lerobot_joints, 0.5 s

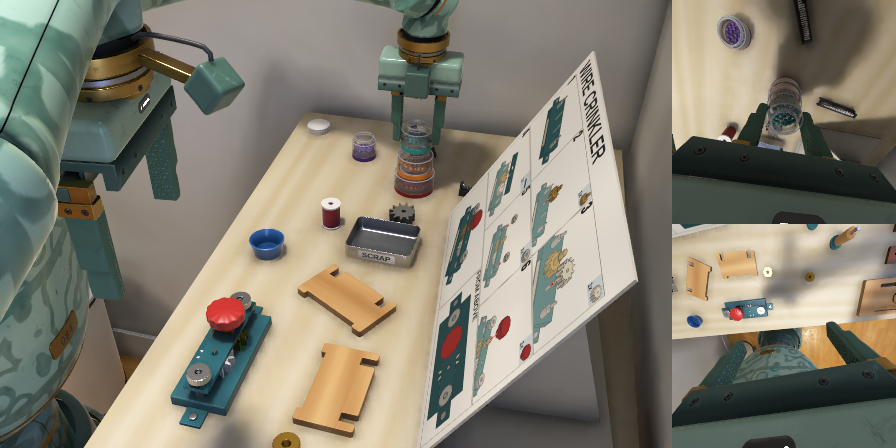R joints 119 33 -73 127 -106 127 -126, 331 -109 296, 0 0 -100, 0 -100 0, 110. L joints 87 64 -76 91 120 -112 148, 516 412 97, -1 0 -100, 100 -8 -1, 45. Torso joints 259. Base. Camera 549 -513 622, -13 79 -60, 99 15 -2
{"right_j1.pos": 119.2, "right_j2.pos": 33.1, "right_j3.pos": -72.6, "right_j4.pos": 126.6, "right_j5.pos": -106.0, "right_j6.pos": 127.1, "right_j7.pos": -126.3, "right_grip.pos": 100, "left_j1.pos": 86.8, "left_j2.pos": 64.4, "left_j3.pos": -76.3, "left_j4.pos": 91.0, "left_j5.pos": 120.4, "left_j6.pos": -111.7, "left_j7.pos": 147.7, "left_grip.pos": 41, "t1.pos": 259.0, "forward.pos": 0.0, "left.pos": 0.0, "turn_left.pos": 0.0}

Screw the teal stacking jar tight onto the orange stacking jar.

{"right_j1.pos": 119.2, "right_j2.pos": 32.9, "right_j3.pos": -72.8, "right_j4.pos": 126.3, "right_j5.pos": -106.1, "right_j6.pos": 127.1, "right_j7.pos": -126.4, "right_grip.pos": 100, "left_j1.pos": 84.7, "left_j2.pos": 64.1, "left_j3.pos": -76.1, "left_j4.pos": 90.4, "left_j5.pos": 118.3, "left_j6.pos": -109.2, "left_j7.pos": 145.1, "left_grip.pos": 32, "t1.pos": 259.0, "forward.pos": 0.0, "left.pos": 0.0, "turn_left.pos": 0.0}
